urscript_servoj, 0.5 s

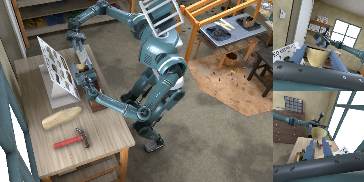R joints 95 56 -87 93 -14 48 -99, 517 -106 351, 13 98 -14, 90 -6 42, 22. L joints 64 32 -55 82 -22 48 -77, 534 1 339, 0 -97 22, -100 1 6, 70. Torso joints 353. Base. Camera 763 1140 1476, -30 -57 -77, -91 40 7
servoj([1.6523, 0.9737, -1.5235, 1.6164, -0.2408, 0.8291, -1.7308]) # right
rq_move(204) # right
servoj([1.1174, 0.5522, -0.9612, 1.4347, -0.3853, 0.8428, -1.3381]) # left
rq_move(92) # left
set_torso([0.353])
set_base([0.000, 0.000, 0.0000])

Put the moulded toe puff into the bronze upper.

servoj([1.6533, 0.9752, -1.5233, 1.6186, -0.2426, 0.8300, -1.7307]) # right
servoj([1.0129, 0.2668, -0.7973, 1.2508, -0.2483, 0.8578, -1.5676]) # left
rq_move(95) # left
set_base([0.000, 0.000, 0.0001])
